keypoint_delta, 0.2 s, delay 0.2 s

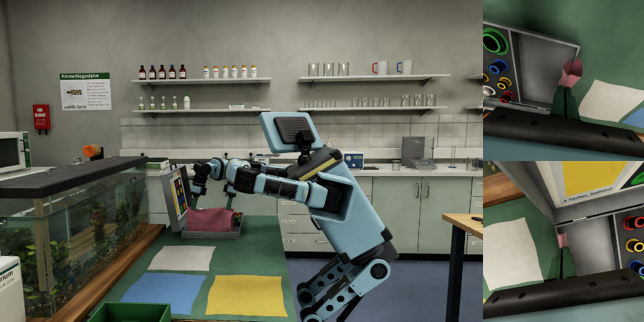R -251 423 1551, -24 97 0, 6 1 100, 2. L -71 422 1540, -25 97 2, -6 1 -100, 2. Base. Camera 579, 0 12 99, 100 1 0

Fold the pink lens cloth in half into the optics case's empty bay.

R500502502500499496501499505 L498501501504501505503501496 B500500500
